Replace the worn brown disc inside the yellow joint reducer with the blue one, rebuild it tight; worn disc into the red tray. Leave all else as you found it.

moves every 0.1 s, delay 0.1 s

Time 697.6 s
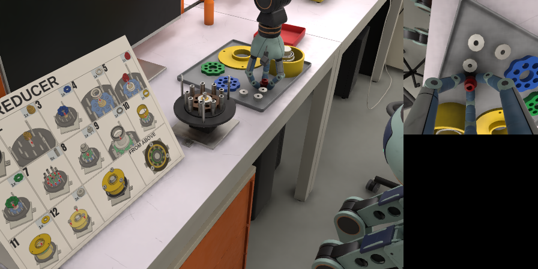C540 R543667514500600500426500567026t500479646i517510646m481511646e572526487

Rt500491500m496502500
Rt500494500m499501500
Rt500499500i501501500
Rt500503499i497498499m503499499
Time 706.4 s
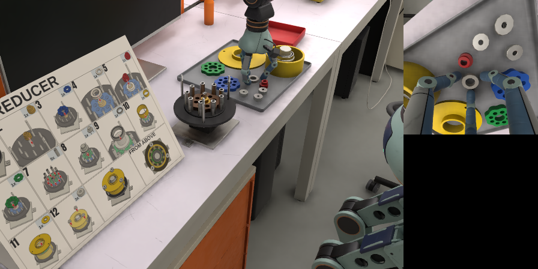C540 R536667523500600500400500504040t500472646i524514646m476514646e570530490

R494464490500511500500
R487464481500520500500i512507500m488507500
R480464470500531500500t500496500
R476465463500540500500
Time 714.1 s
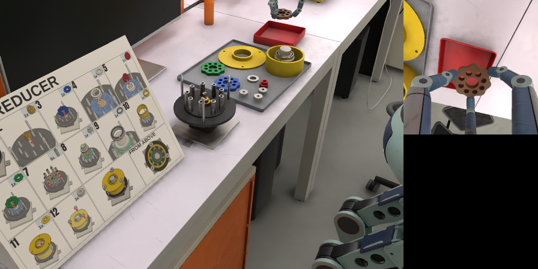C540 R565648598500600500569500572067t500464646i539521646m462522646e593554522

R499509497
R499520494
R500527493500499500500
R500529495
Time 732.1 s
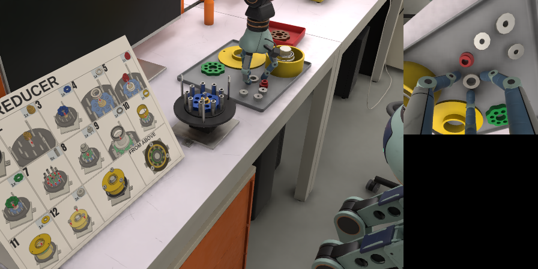C540 R537667523500600500400500504041t500471646i525514646m475514646e570530491

hold
Rt500504500i497498500m504498500
hold
Rt500505500i496498500
Rt500504500i496498500m504498500
Rt500504500m504498500
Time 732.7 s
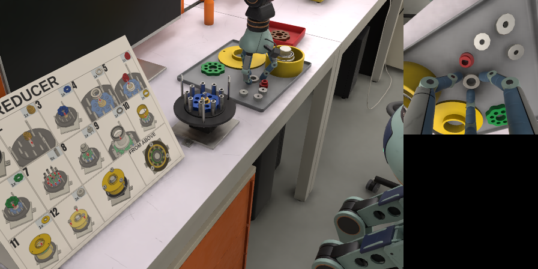C540 R537667523500600500400500504035t500475646i522513646m478513646e570530491

R500501500t500504500i497498500
Rt500504500i496498500m504498500
Rt500502499i498498499m502499499
Rt500505498i494496497m507496497
hold
Rt500506498i493496497m507496497
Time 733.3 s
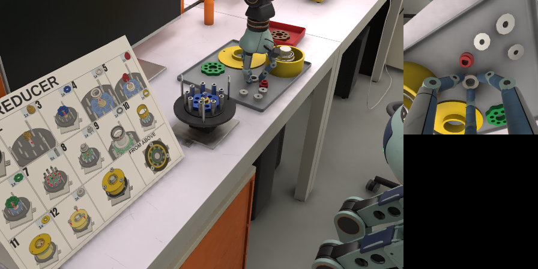C540 R537667523500600500400500504028t500478646i519511646m481511646e570530491

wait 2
R500487499
R498474497
R493465488
R486463478
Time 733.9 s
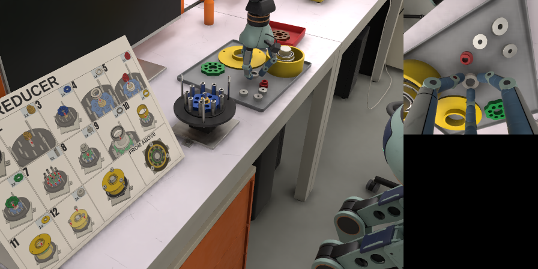C540 R537661522500600500400500504028t500478646i519511646m481511646e572527489

R480463469
R476464463
R474464459
R474464457
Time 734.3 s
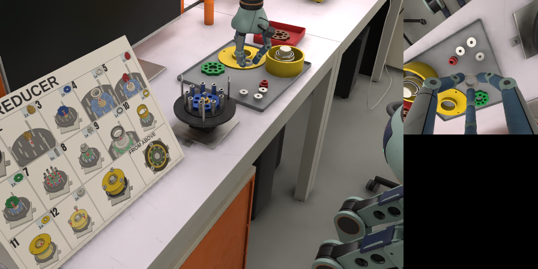C540 R529645510499600500400499504028t500479646i519511646m481511646e575516477

R473468457
R471473455
R469481452
R469489451
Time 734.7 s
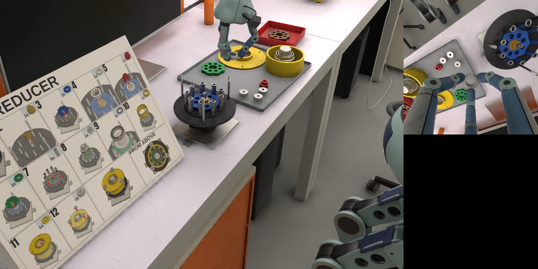C540 R517631491500600500400500504028t500479646i519511646m481511646e576510465

R472495455
R476500462i493497497m507495497
R481511471
R487522481
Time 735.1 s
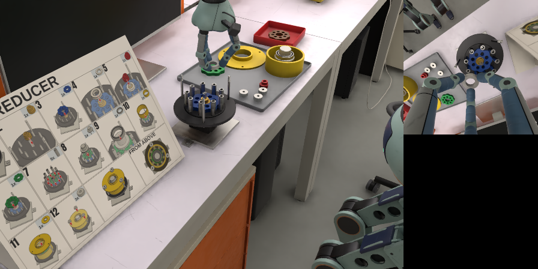C540 R505628471500600500400500504028t500479646i519511646m481511646e572511458

R494528491
R498528498
R500525500
R501520500
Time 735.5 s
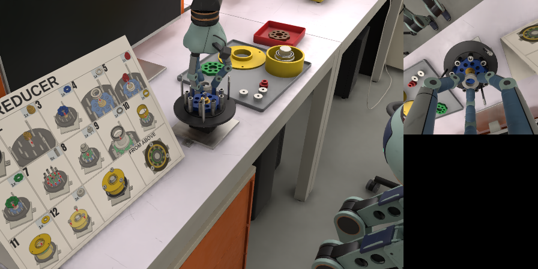C540 R502640466500600500400500504027t500478646i518511646m481511646e564518457

R501511500
R501504500
hold
hold
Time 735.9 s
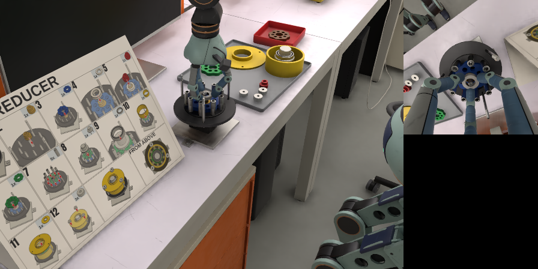C540 R502644466500600500400500504027t500478646i518511646m481511646e562520457

R499500500
R499501500
R499502500
R500502500
R500503500
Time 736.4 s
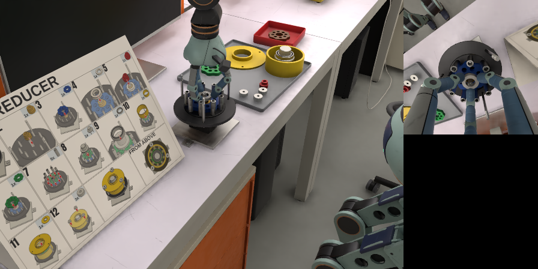C540 R502645466500600500400500504027t500478646i518511646m481511646e562520457

R500504500
Ri494497498m508497497
hold
hold
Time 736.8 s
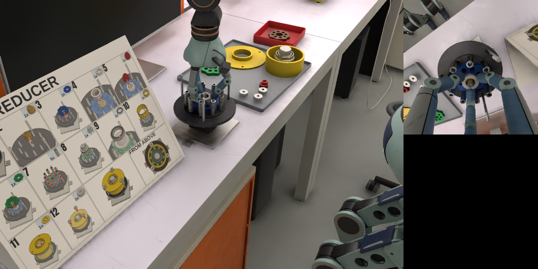C540 R502646466500600500400500504028t500478646i519511646m481511646e561521457

hold
R500501501
hold
hold
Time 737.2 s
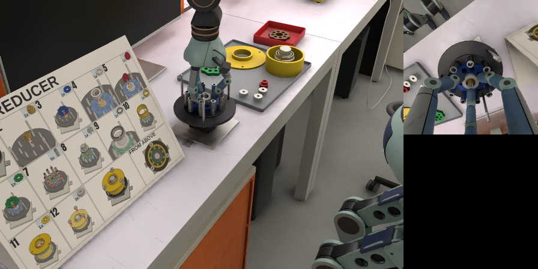C540 R502646466500600500400500504028t500479646i519511646m481512646e561521458

hold
R500503500
R500506500
R500505500
